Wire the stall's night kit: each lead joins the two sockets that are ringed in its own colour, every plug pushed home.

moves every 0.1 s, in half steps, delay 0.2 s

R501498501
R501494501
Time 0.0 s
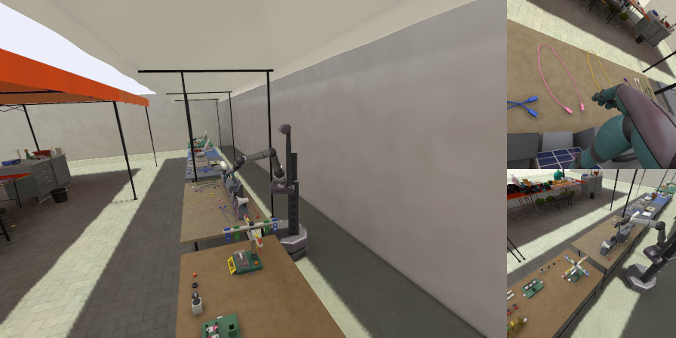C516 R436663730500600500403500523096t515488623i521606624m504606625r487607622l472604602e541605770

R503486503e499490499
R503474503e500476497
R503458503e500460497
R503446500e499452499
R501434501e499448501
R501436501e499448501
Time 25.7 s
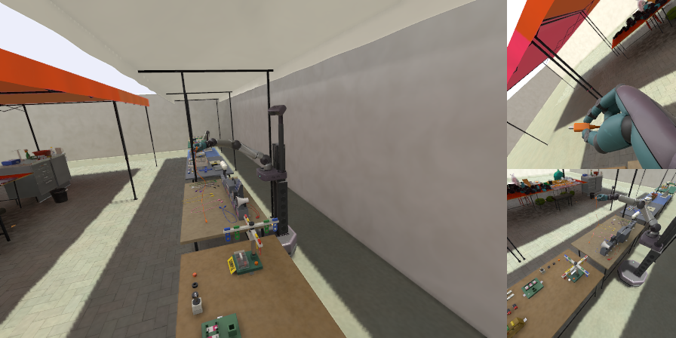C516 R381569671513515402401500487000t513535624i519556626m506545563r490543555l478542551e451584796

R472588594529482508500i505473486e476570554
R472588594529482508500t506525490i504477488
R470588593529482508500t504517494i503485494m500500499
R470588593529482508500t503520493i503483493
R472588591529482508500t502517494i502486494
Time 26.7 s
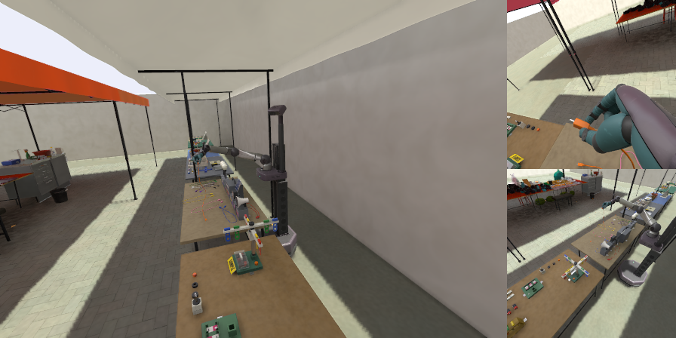C516 R369610711531554422407500463001t518535625i517557625m506545562r490543555l478542551e444608817

R473590590527484512500
R474592588526484513500
R477592588526482513500e499534507
R483594588524478515500
R493596584523472513500
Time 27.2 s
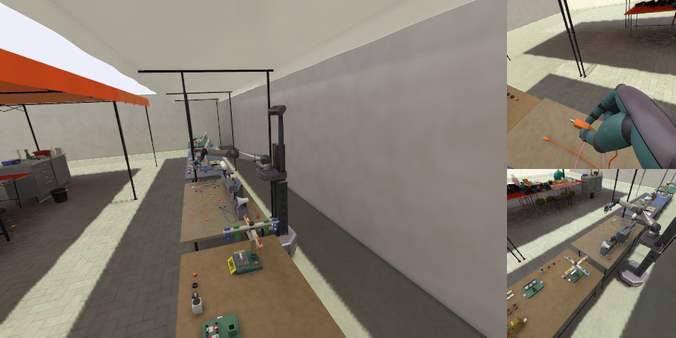C516 R362630731534571438413500452001t517535625i516557625m506545563r490543555l478542551e443614821

R505600579520468514500
R520600569516462512500
R533596558510458510500
R545588545507454507500
R555580535504452504500
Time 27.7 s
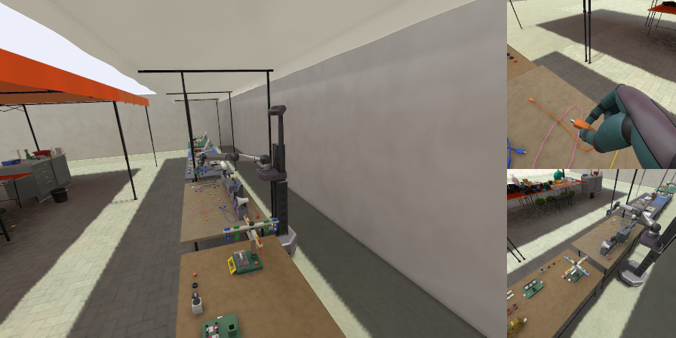C516 R362652749538582458426500433001t517535625i516557625m506545563r490543555l478542551e443622823

R562574525501452501500
R564570519500452500500t500515495i502486495e497546492
R566570518499452499500t500514495i502487495e497546489
R567568516499452499500t500516494i503484494e500546489
R568566515500452500500t501515495i503485494
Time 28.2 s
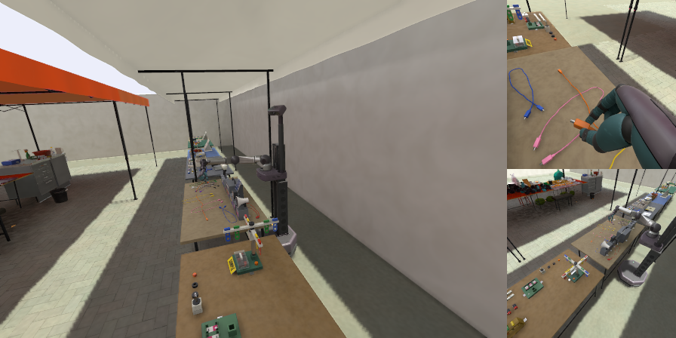C516 R374669756548584474453500412001t517535625i516557625m506545563r490543555l478542551e443631824

R568566515501452499500t500513496i502486495
R568568515501452499500t501514495i502485494
R568568515500452497500
R570568516499452499500t501513496i503486495
R570566516500452500500i502487495
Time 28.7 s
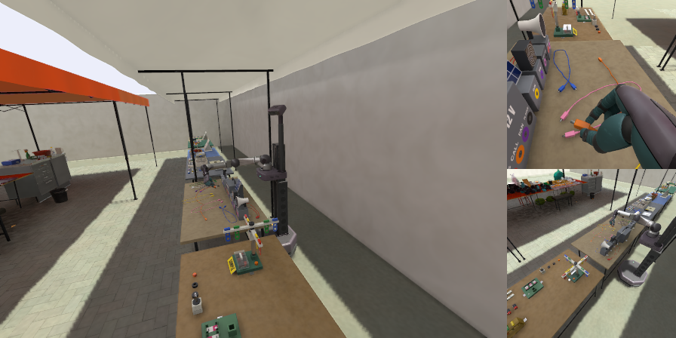C516 R388684760555584493487500401001t517535624i516557625m506545563r490543555l478542551e443639823

R570566516501452499500e505534494
R570564516501456499500t501516495i502484494e508538500
R570560516500466497500t500514496i502487495
R566550518500478500500
R554540515t501513496
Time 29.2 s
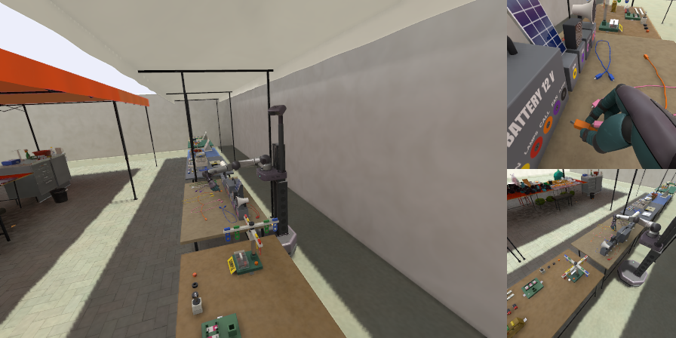C516 R403699764554583512521500402001t517535625i516557625m506545563r490543555l478542551e444647823

R543528510500496500500
R526514505
hold
R504500501
hold
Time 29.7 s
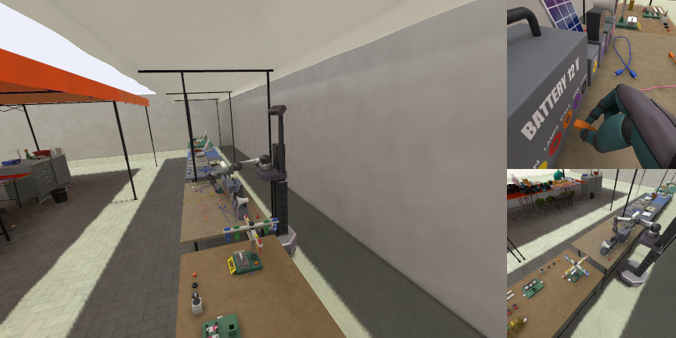C516 R412706767554583515528500404001t516535625i516557625m506545563r490543555l478542551e448652830

hold
hold
hold
R501498499
hold
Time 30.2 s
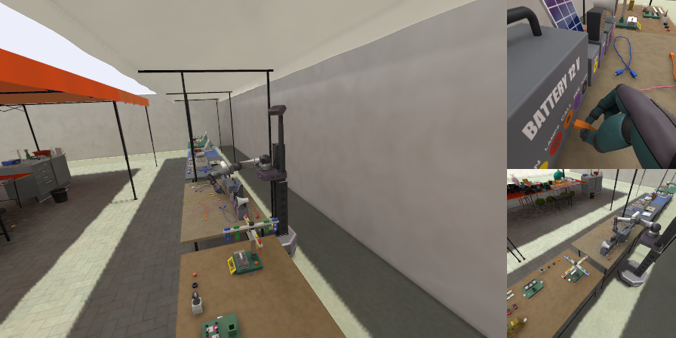C516 R412706767554583515528500404001t516535625i516557625m506545563r490543555l478542551e448652830

hold
hold
R504502496500496500500
R507504493500492500500
R508504494
R511500497
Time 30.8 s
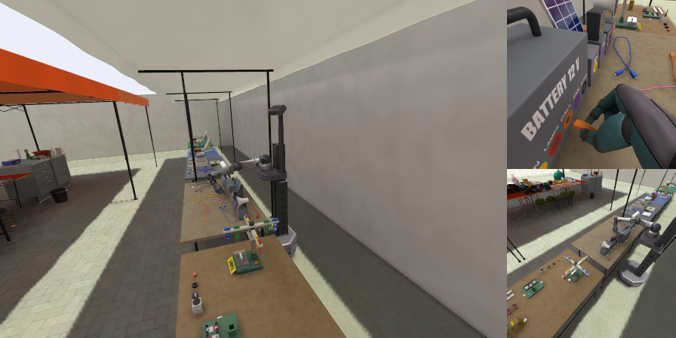C516 R412706767554583515528500404001t516535625i516557625m506545563r490543555l478542551e448652830

R511498502
R513498504
R511498505
R511498505
R511498505
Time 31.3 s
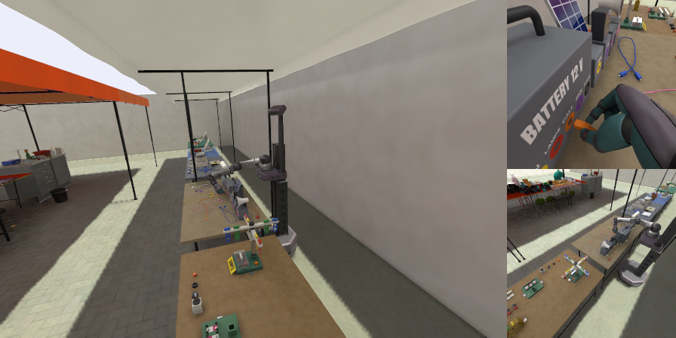C516 R414706766553583517531500405001t516535625i516557625m506545563r490543555l478542551e448652830

R514498505t502516495i503484494
Rt502519493i503481492
Rt503522492i504479491
Rt504524490i505476489
Rt504526489i505473487
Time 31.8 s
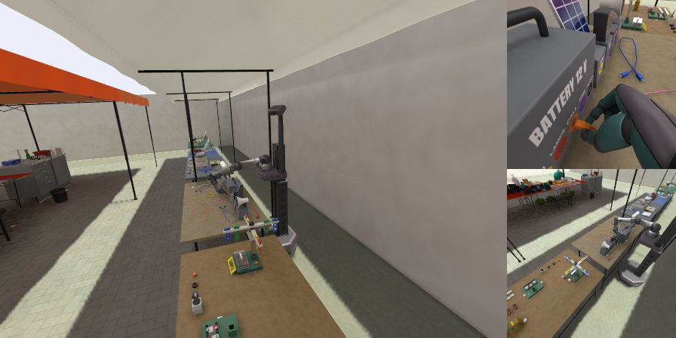C516 R415706767553583517531500405001t515535625i516557625m506545563r490543555l478542551e449652832

Rt505527488i506472486
hold
Rt505529487i506470485
R509500505
R512500508i506470484
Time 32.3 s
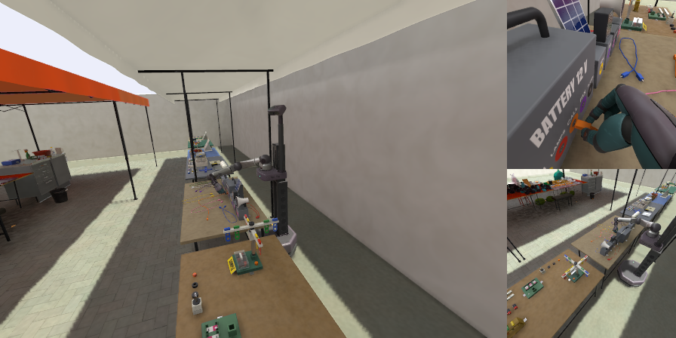C516 R416706767553583517531500405000t515536624i516557625m506545563r490543555l478542551e449652832

R516502509
R516506509
R516504509
R517502511
hold
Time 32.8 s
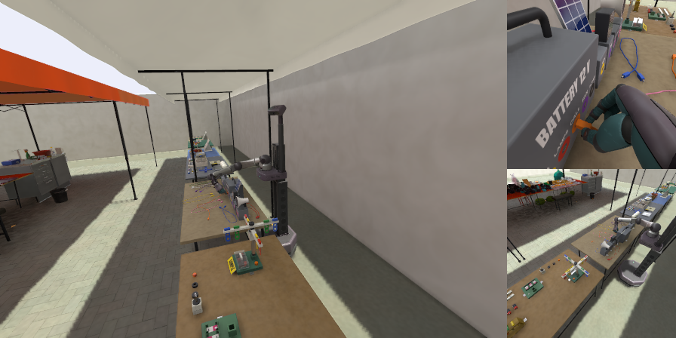C516 R416706767553583517530500405000t515536624i516557625m506545563r490543555l478542551e450652834

Rt504530486i506470485
hold
hold
hold
R506504500e497510489
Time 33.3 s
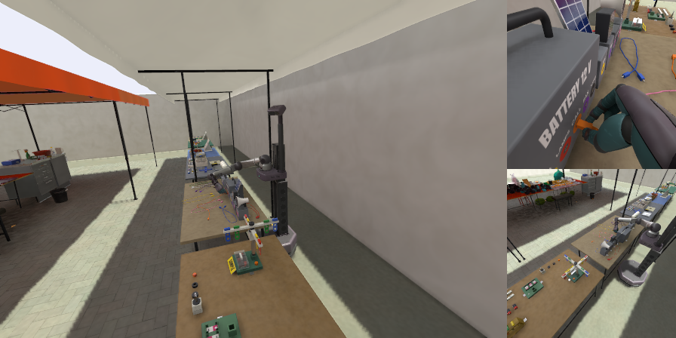C516 R417706768553583516530500405000t513537624i516558626m506545563r490543555l478542551e451652835

R500502494
R498502493
hold
hold
hold
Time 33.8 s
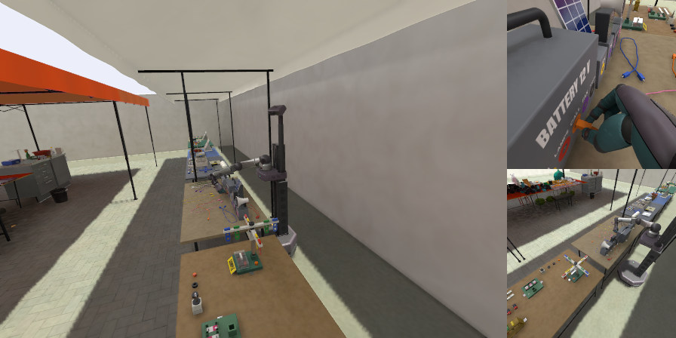C516 R417706767553583517530500405000t515537624i516558626m506545563r490543555l478542551e450653833

Rt502523491i504477490
Rt500508497i501492497
Rt500499500i499501500
Rt500497500i499503500
Rt500496500i499505500
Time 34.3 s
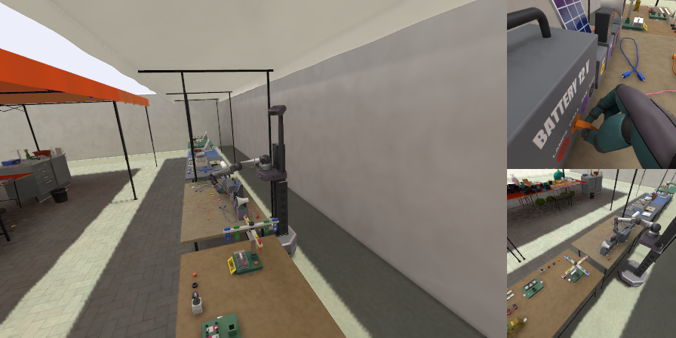C516 R416706767553583517531500405001t515536624i516558626m506545563r490543555l478542551e450653832

Rt500490500i499511500m500498503r500498504l501498503
Ri499508500m500499504r500496505l500499503
Rt501495500m500499507r500499505l501498505
Rm500500504r500499503l500499503
Ri500499500r500500502
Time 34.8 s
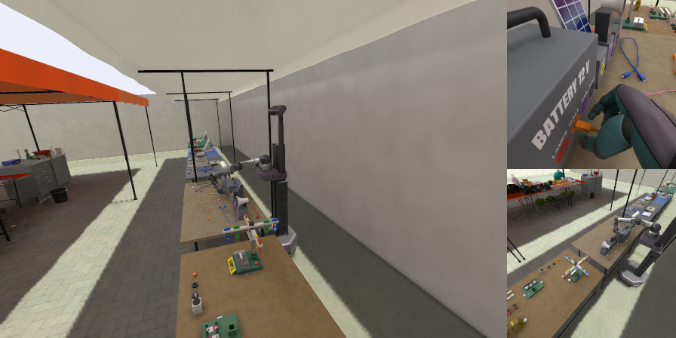C516 R417706767553583517531500405016t514525624i515568626m506544566r490540559l478541554e450653832

R500498500m500500502r500500502l500500502
R493486499r500500502
R486472495m500500502r500500502
R480450484500506500500m500500502r500500502l501500502
R479434469500512497500m500500502r500500502
R490426449501524493500m500500502r500500502e490476490
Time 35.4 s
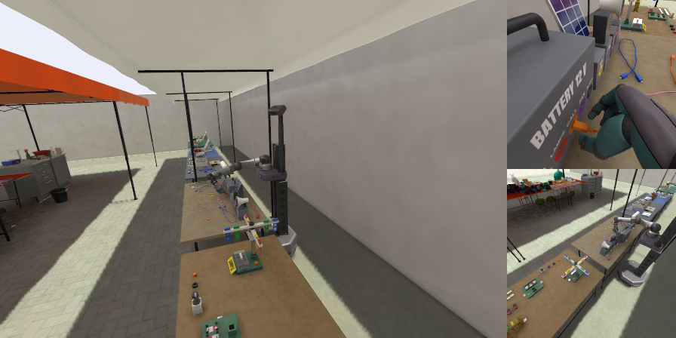C516 R415704766553583517531500405015t515525624i515568626m506543571r490540564l478540558e449652831

R505424433501534490500m500500502e497486503
R518426423500540489500e505492515
R523428420500544489500e509496522
R526430417498546487500
R529432417498546487500
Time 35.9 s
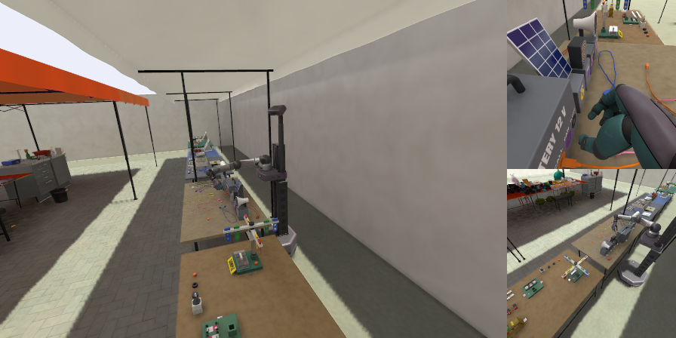C516 R414688754560580506510499401015t515525624i515568626m507543574r490540566l479539559e447647831

R530432418495546487500
R534434420494546489500e514492529
R540436420494548489500e515492531
R549438419494548492500e514488529
R558440420494548492500
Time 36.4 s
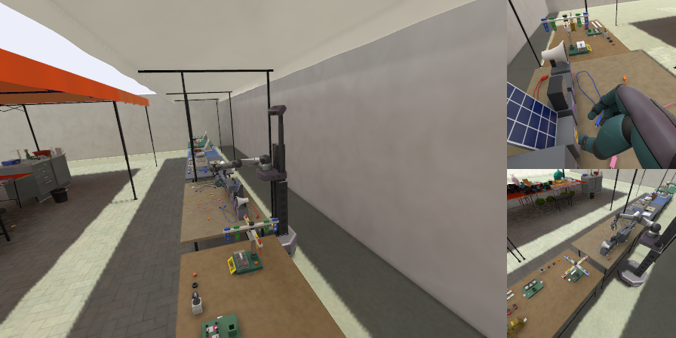C516 R421674735565574483477498403015t515525624i515568626m507543574r490541566l479539559e450645836

R568442422494546495500
R581448423496546496500
R593454425497546497500e506406522
R600464432497542497500
R603472440497538500500e507346493
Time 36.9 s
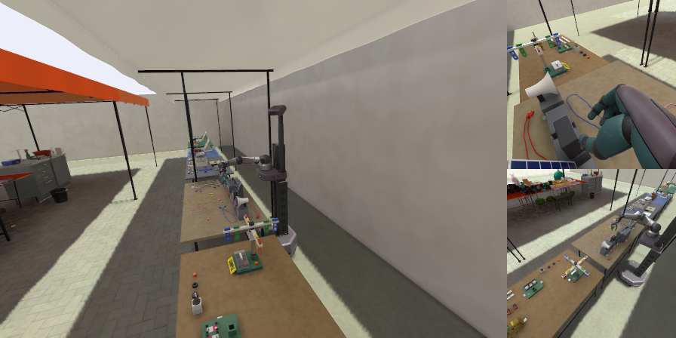C516 R434662717558570459445497416015t515525624i515568626m507543574r490541566l479539559e452637843

R593482451499532501500e508336469
R581492461500526500500e511342453
R570498467500522500500e508382447
R564502470501520499500e496444455
R568508465503522500500e470524458
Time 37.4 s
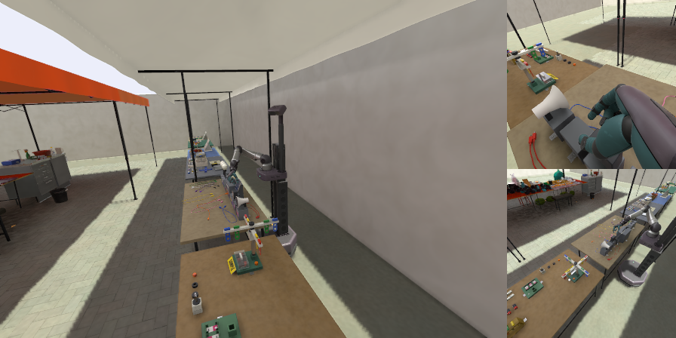C516 R452658705546571446426497433015t515525624i515568626m507543574r490541566l479539559e453607840

R581520452504530501500e442592437
R593530439504540504500e426614386
R598540428504548504500
R597550426504550504500
R593564425507548504500
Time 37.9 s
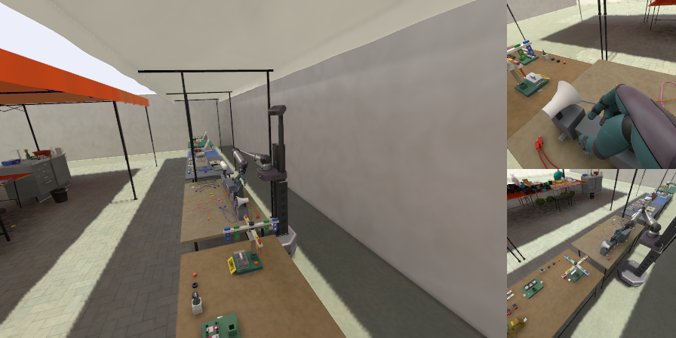C516 R469662696534573441414498449015t515525624i515568626m507543574r490541566l479539559e446610827

R588574427509548503500
R584582428510548501500
R581586428510548501500
R579588431513546501500
R577588433513544501500e589574320
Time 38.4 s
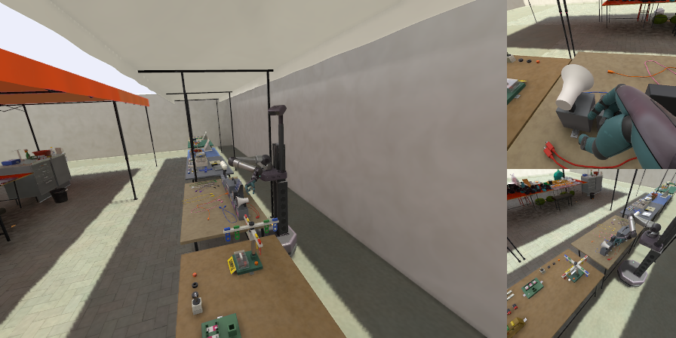C516 R487677679511577437402499482015t515525624i515568626m507543574r490541566l479539559e441625780

R576590434511544500500e603582344
R569590439510540498500
R552586448507532498500
R534576461506520500500
R515562476503510500500
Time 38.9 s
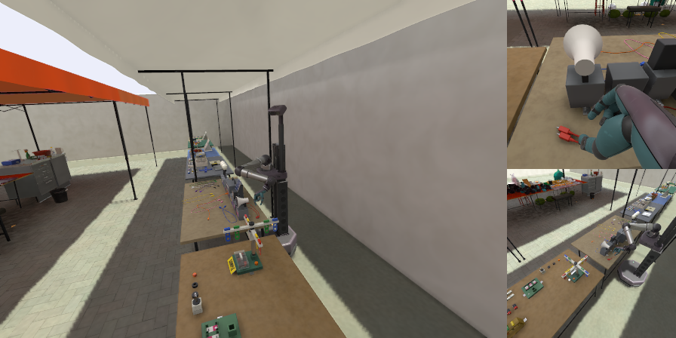C516 R502697665492582443401500514015t515525624i515568626m507543574r490541566l479539559e459641742

R507544487
R501524496
hold
hold
hold
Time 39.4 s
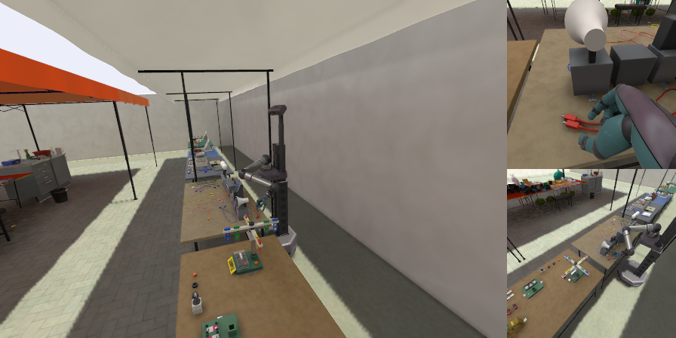C516 R504707660488583445402499520015t515525624i515568626m507543574r490541566l479539559e468647735

hold
Re500494497
Re504476490
Re507460484
hold
Re501474493
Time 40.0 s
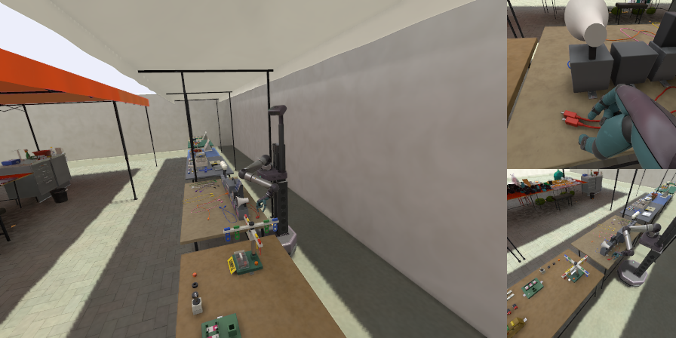C516 R504708660489583445402500520015t515525624i515568626m507543574r490541566l479539559e469647734

hold
hold
hold
hold
R497504494500496500500
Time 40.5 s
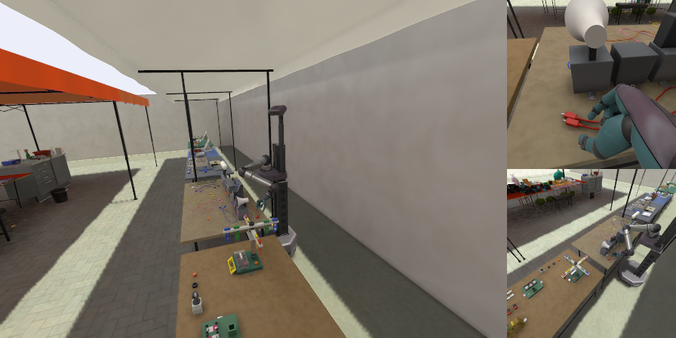C516 R504708660489583445402500520015t515525624i515568626m507543574r490541566l479539559e469641733

R494508486500490500500
R488512478500484500500
R488512475500480500500
R489514476497482500500
R492518482497486500500
R495520490
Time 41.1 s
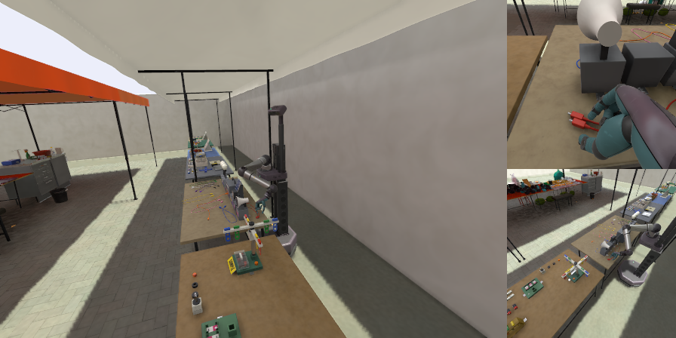C516 R503710656494583445401500511015t515525624i515568626m507543574r490541566l479539559e468640733

R498518496500496500500
R506512500
R510506501
R516500501
R518502501
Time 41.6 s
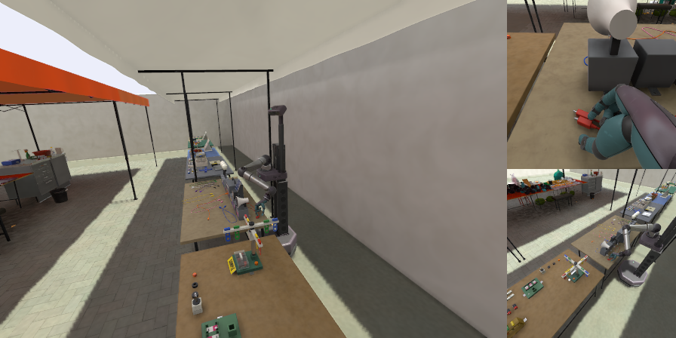C516 R502714654497583444400500506015t515525624i515568626m507543574r490541566l479539559e467641734

R516506498
R508510497i500500499
R501514496
R501514496
R500512497
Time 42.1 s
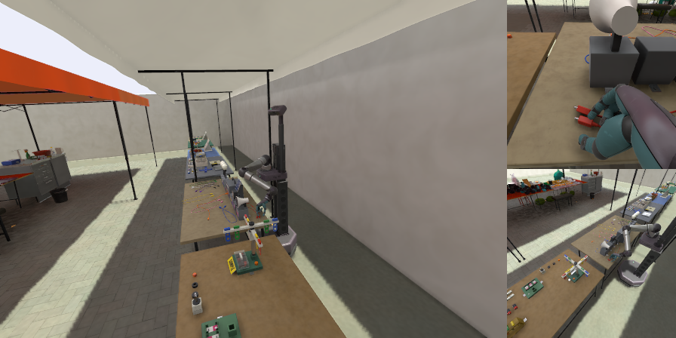C516 R504714653496583444400500506015t515525624i515568625m506543574r490541566l479539559e469642732

hold
Rt499500500
hold
hold
Rt499505500i500497501
hold
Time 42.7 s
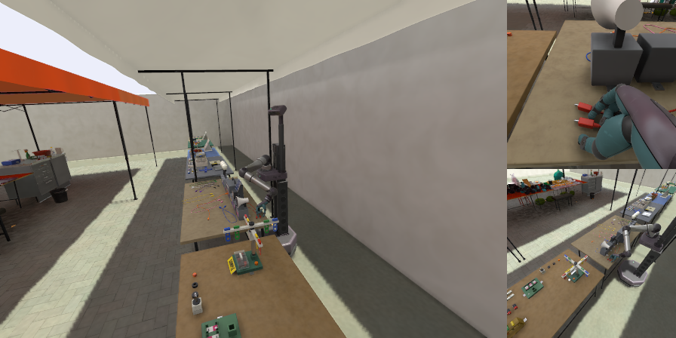C516 R504716652497583444400500506015t516525624i515568625m506543574r490541566l479539559e470643732

Rt499505500i500496500
Rt499504500i500494500
Rt499504500i500494500
Rt499504500i500494500
Rt499505500i501493500
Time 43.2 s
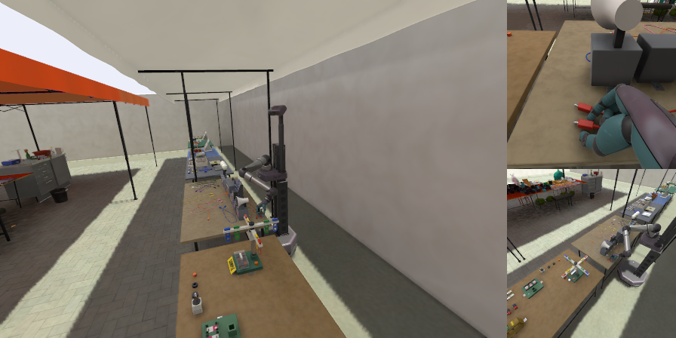C516 R504716653497583444400500506008t516530625i515563626m506543574r490541566l479539559e470642732

Rt499505500i501493500
Rt499501500i500496500
Rt500511496i502489495m500500499r500500499l500500499
Rt501522491i504479490m500500497r500500497l500500497
Rt503530487i506473486
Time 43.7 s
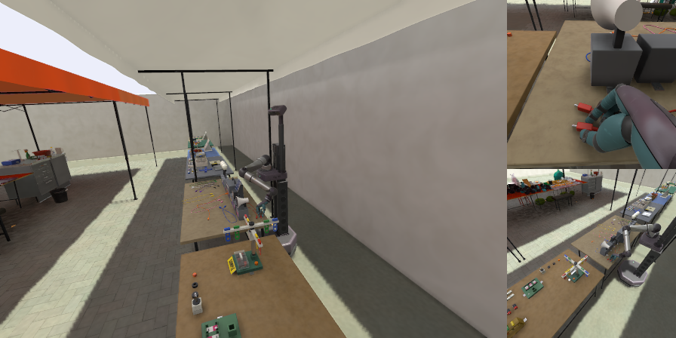C516 R504716653497583444400500506002t516533625i516558627m506543574r490541566l479539559e470642732

R501500501i505474487m500500497r500500497
Rt502528488m500500497r500500497l501501498
R501492501t502524490i505477489m500500497l501501498
R501476501t502526489i505475488m500500497r500500497l501501498e499496501
R500452503t502525490i505476489m500500497l500500498
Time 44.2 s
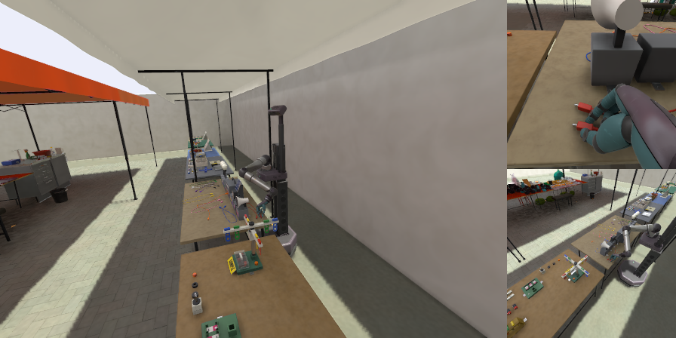C516 R504716652497583444400500506000t516535624i516556625m507543569r490540561l479540555e470643732

R499430504500498500500t501516494i503484494m500500497r500501497l500500498
R496408510497490500500t500513496i502488496m500500497l500500498
R489392520494480500500m500500497r500501498l500501498e456438538
R480384530492470500500m500501498r499501498
R474386539490462499500t501513496m500501498
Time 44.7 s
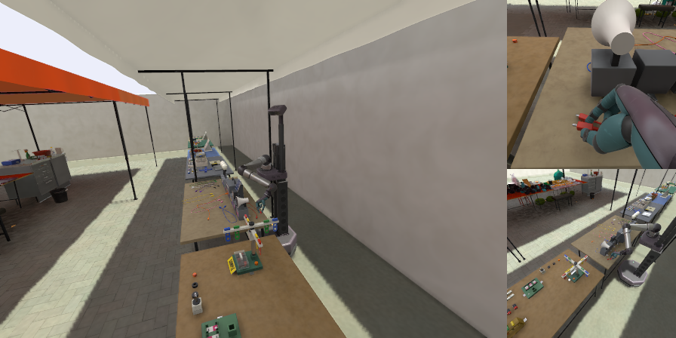C516 R504704653498583444400500503000t516535624i516557626m507544565r490541558l479541552e467637734

R472390542490458499500m500501499r499501499
R472394545489456498500r500501499e430428618
R470394543489454498500e433440632
R470396543489454498500e442446640
R470394543489454498500t502516495i503484494e453446646
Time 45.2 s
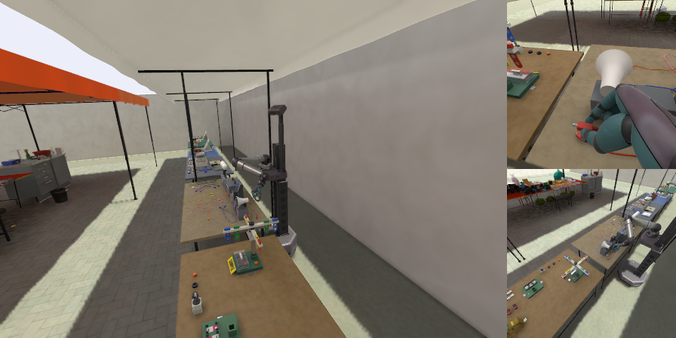C516 R499680661516578440403500475001t515535624i516557626m507545563r490542556l478541551e452621752

R472396542489454495500t502519493i503481492e468444648
R472396542489454495500t501513496i502487495
R470396541490454493500t502515495i503484494
R470396541490454493500t502518493i504481492
R470396541491454492500t502516495i503484494e519434623
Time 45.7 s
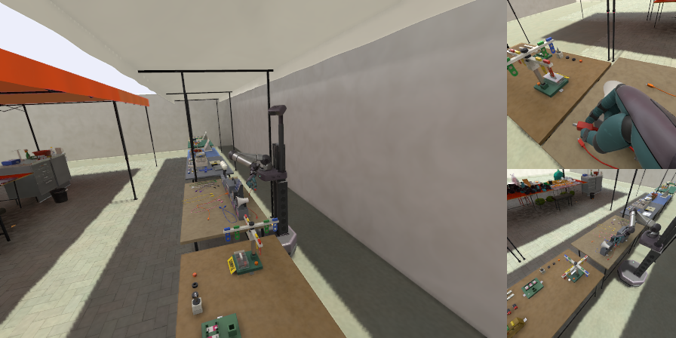C516 R493658669538573443417500444001t516535624i516557626m507545563r490543556l478541551e443609782

R471390539490456490500t502520492i502480491e516466606
R473382535488458489500t502522491i500477489e500520585
R475374532488460486500t503525490i503475488e483570559
R480370533488464486500t503527488i504473486e478590529
R487370532488468483500t504527488
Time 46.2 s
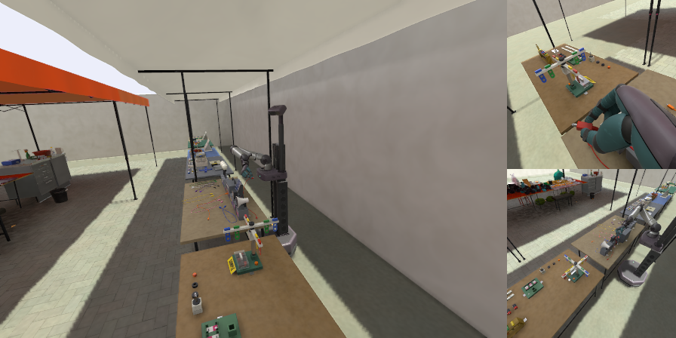C516 R487635677559566454439500421000t516535624i517557626m507545563r490543556l478541551e445599807

R491370530488472483500
R496370524490478482500e490536482
R498370520491482480500
R501370517491488480500
R502370516489490479500e499488475
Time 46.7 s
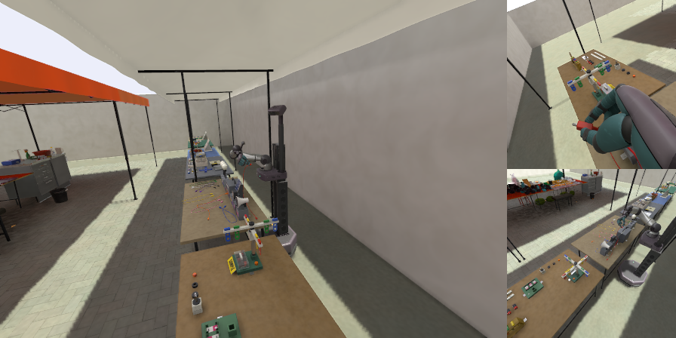C516 R485607683575555463456500410000t516536624i517556625m507545563r490543556l478541551e441613810

R505370515489492479500t502521492i503479491e501482473
R505370515491494478500t502512496i502487495l500501499e502478469
R505370515492494479500e505470469
R503370514492494479500e506468467
R505368515492494479500e509462467
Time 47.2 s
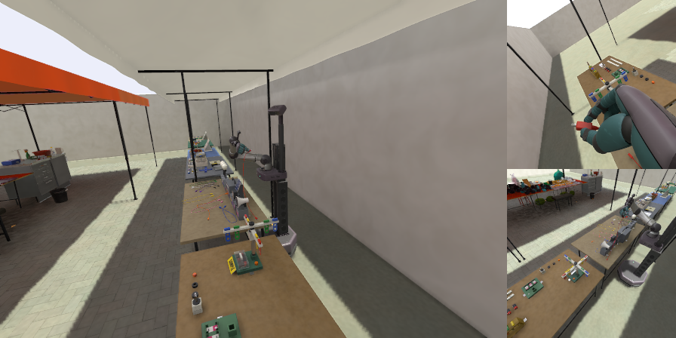C516 R485579686585540465462500408001t516535624i518557626m507545563r490543556l478542551e441610804

R505370515491494478500t501514495i501486494e512456473
R506370514491494478500t501513496i501487495e518442481
R506370514491494478500e524434487
R506368514492494479500t501516494i503484494e529428489
R506370514492494479500t501519493i503482493l500499501e532428486
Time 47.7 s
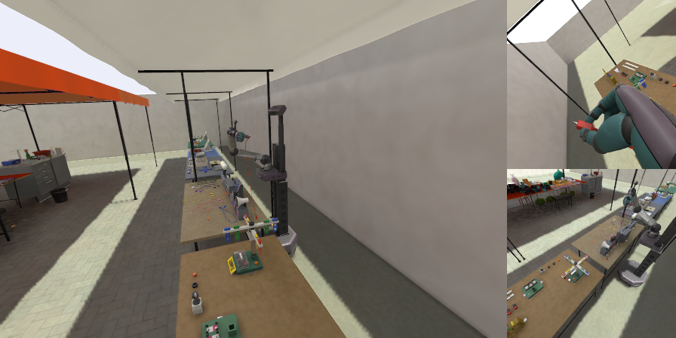C516 R486550689591524467466500406001t517535624i516557625m507545563r490543555l478542550e444601798

R503370514492494479500t502521492i504479491e532434478
R499370513491496478500t502523490i504476489e536434482
R489372512491500478500t502526489i505474488e538438478
R476374508491506478500t502527488i505473486
R453386503491514478500i504472486
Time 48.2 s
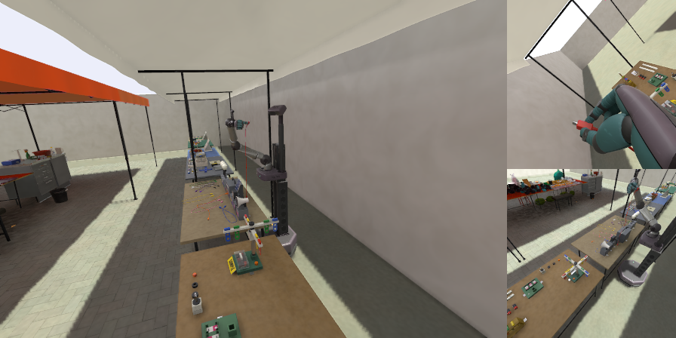C516 R486522691595508470470500405000t517536624i517557626m507545563r490543556l478542551e450586795

R429402494492522479500
R406426489492532482500
R392450483493538487500
R385470479493542490500e510486498
R380486478496544493500e506492497
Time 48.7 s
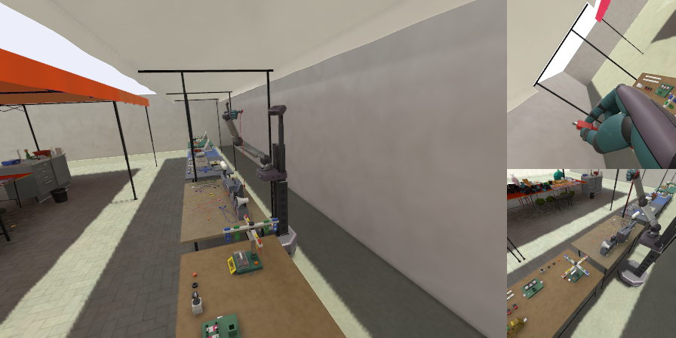C516 R472500689590493457457500410000t517536624i516557625m507545563r490543556l478542551e458575790

R379494474496546493500e506494497
R379498474497548494500e508494494
R383500475496546496500
R389500475496544496500
R397500478494540497500
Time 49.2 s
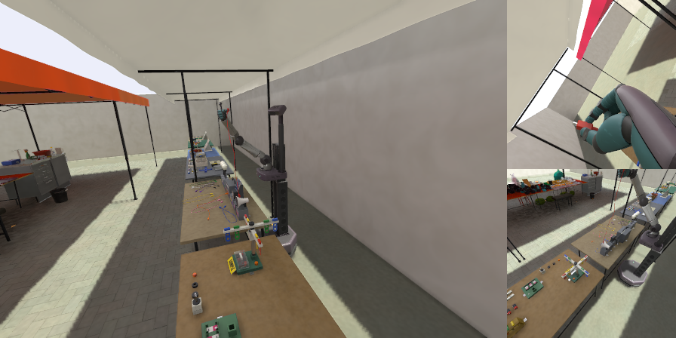C516 R445498682571487431430500428000t517536624i516557625m507545563r490543556l478542551e460572789

R412498480494536497500
R429498485496530499500
R447498489497522497500
R466498493499516499500t502524490i504475488
R483498498t501516494i503483493r500501500l501501499
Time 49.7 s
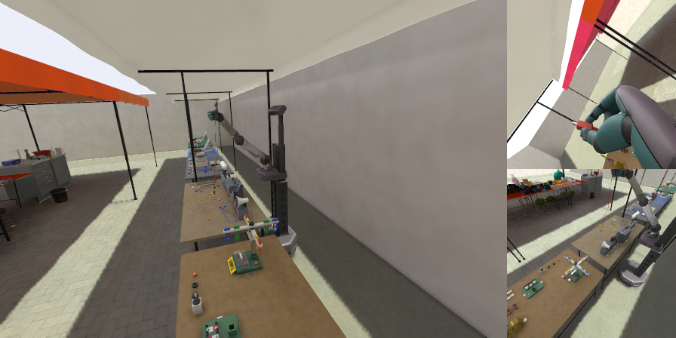C516 R424498676550483415414499449000t517536624i516557625m507545563r490543556l478542551e462571785

Rt501511496i502487495
hold
Rt501512496
hold
hold
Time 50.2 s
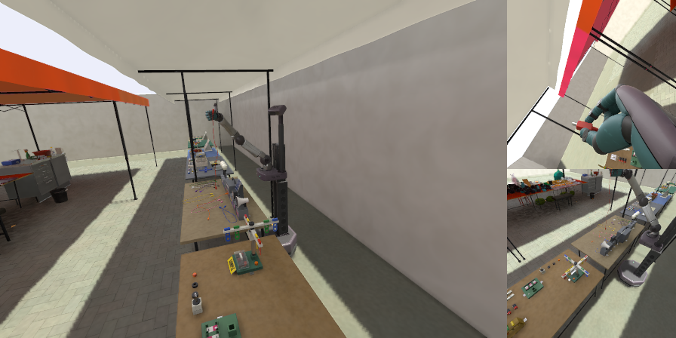C516 R421498675546482413411500454001t517535624i517557625m507545563r490543556l478542550e463570782

hold
R503498506
R503498508
hold
hold
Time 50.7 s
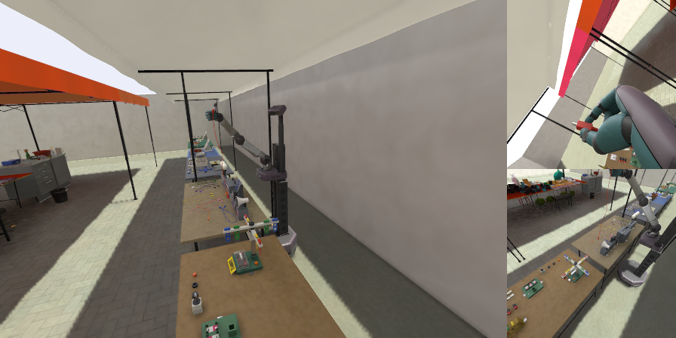C516 R421498675546482413411500454001t517535624i517557625m507545563r490543556l478542550e463570783

hold
hold
hold
hold
hold
